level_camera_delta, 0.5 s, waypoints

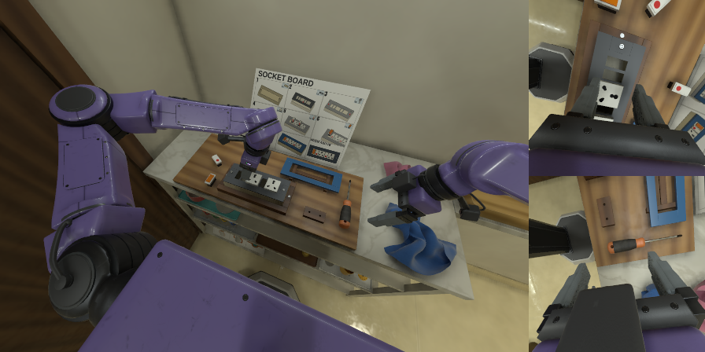R 289 416 204, -35 93 14, 38 0 93, 94. L -53 469 358, -23 96 14, 28 -7 96, 52. Base. Head 22 55. Camera 588, 0 82 57, 100 0 0

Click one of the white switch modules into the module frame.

R499500500500500500500 L384508589508422421504
